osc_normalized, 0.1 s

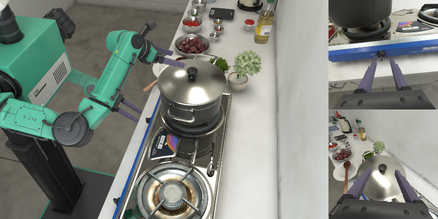R 497 200 400, 60 56 -58, 68 -73 0, 70. L 329 183 75, 83 -1 -56, -2 -100 -1, 40. Camera 678 -569 988, -19 65 -73, 97 25 -3

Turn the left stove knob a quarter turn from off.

[0.000, 0.000, 0.000, 0.000, 0.000, 0.000, -0.75, 0.000, -0.001, -0.001, -0.004, -0.016, 0.014, 0.01]
